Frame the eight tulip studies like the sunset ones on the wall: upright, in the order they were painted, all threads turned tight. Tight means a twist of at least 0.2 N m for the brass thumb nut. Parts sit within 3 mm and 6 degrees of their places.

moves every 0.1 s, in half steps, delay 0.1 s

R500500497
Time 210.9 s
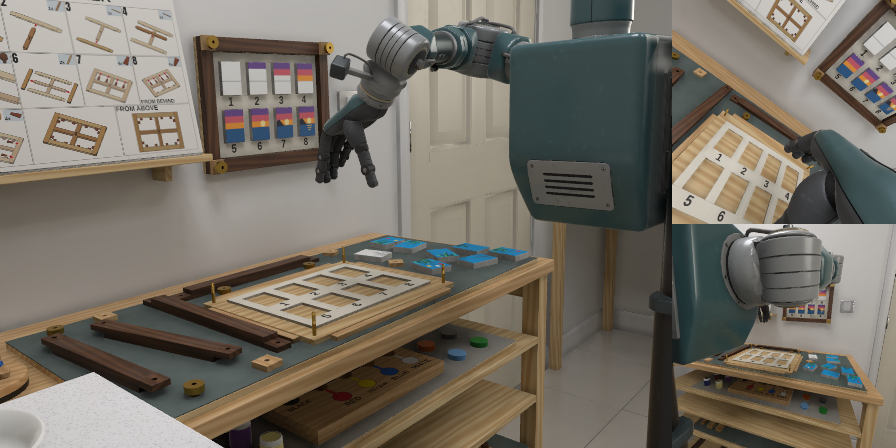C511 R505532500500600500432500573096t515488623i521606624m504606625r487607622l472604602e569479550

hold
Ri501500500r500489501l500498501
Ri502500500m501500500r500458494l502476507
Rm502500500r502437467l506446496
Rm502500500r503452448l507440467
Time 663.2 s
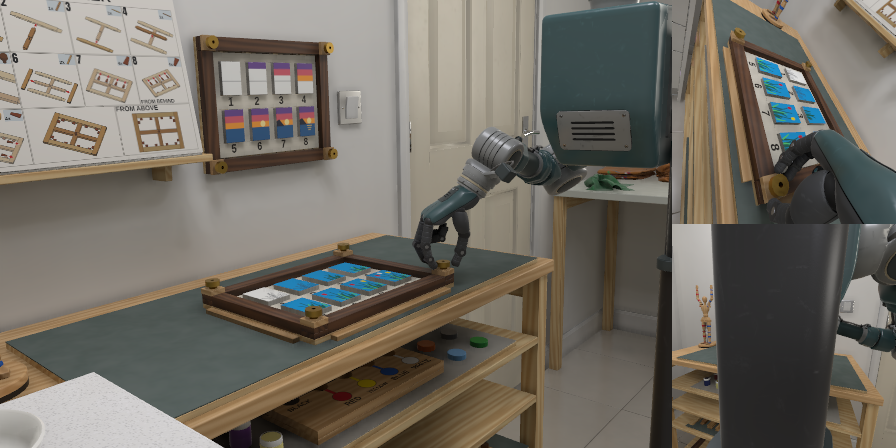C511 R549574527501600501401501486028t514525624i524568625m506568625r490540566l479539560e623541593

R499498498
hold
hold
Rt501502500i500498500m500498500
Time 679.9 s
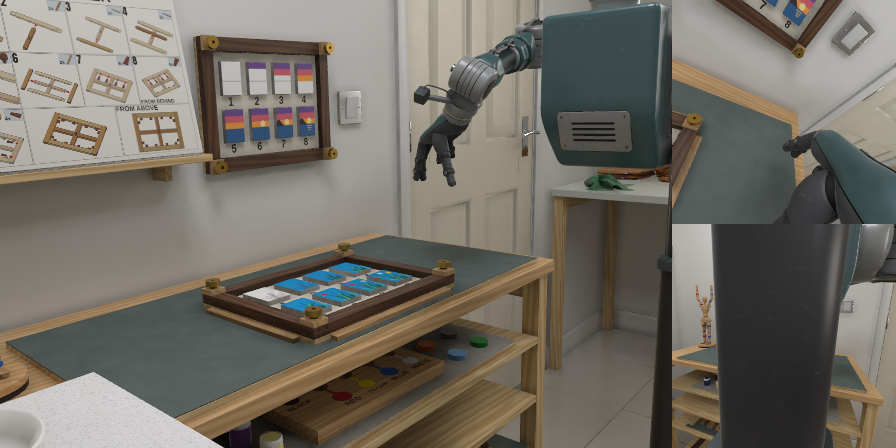C511 R552542569500600500457500591096t515488623i524606624m507606626r490540566l478539559e614473607

hold
hold
hold
hold
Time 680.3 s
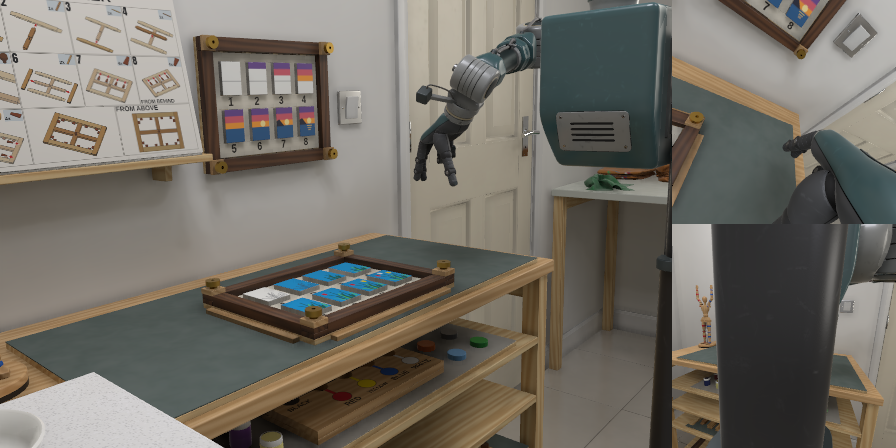C511 R552541569500600500456500590096t515488623i524606624m507606626r490540566l478539559e615473607

hold
hold
hold
hold
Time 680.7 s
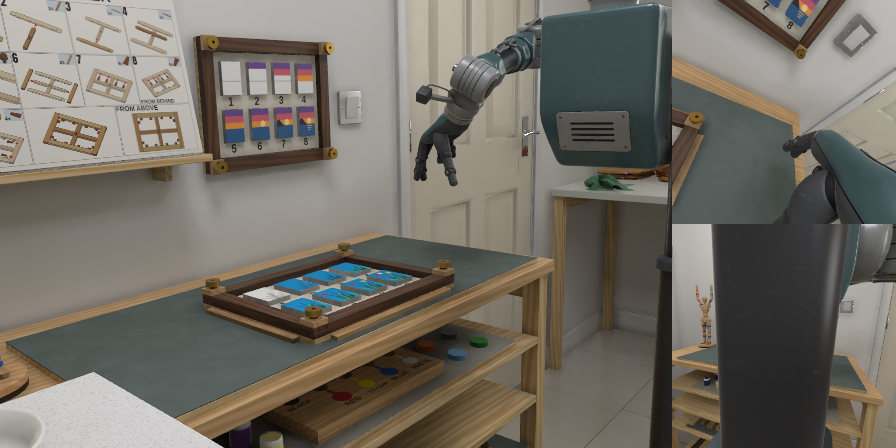C511 R552541569500600500457500590096t515488623i524606624m507606626r490540566l478539559e615473607

hold
hold
hold
hold
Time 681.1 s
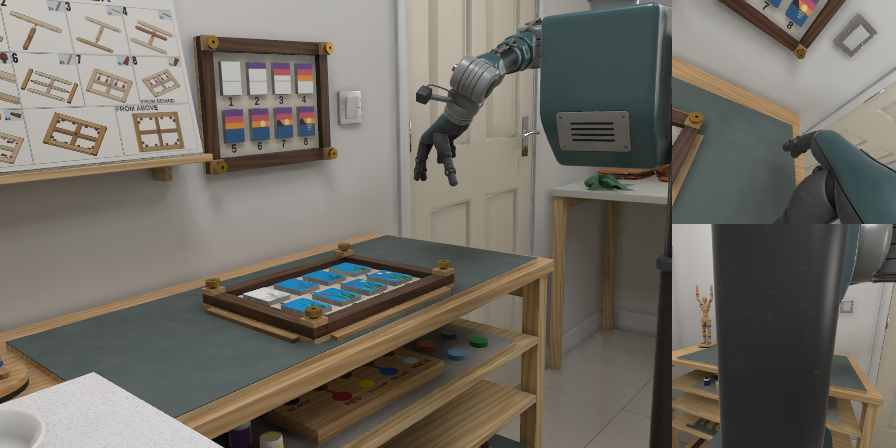C511 R552541569500600500457500590096t515488623i524606624m507606626r490540566l478539559e615473607

done
